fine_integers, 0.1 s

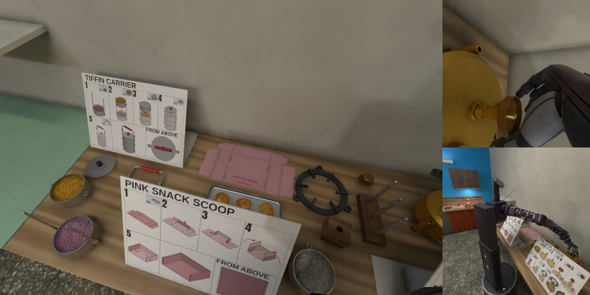R 292 -745 146, -50 -26 -83, 46 -89 0, 41, tips 13 3 104, 12 76 105, 5 37 62, -8 34 53, -18 32 48. Base. Camera 126 -11 692, 62 -5 -78, -8 -100 0
29189,-74463,14623,27961,6730,-8583,4090,1251,271,10444,1219,7588,10534,528,3653,6212,-831,3427,5253,-1759,3207,4833,0,0,0

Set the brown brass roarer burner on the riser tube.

29177,-74455,14717,27960,6728,-8583,4112,1218,241,10439,1212,7608,10531,529,3658,6239,-831,3432,5426,-1764,3215,4926,-7,-12,-1
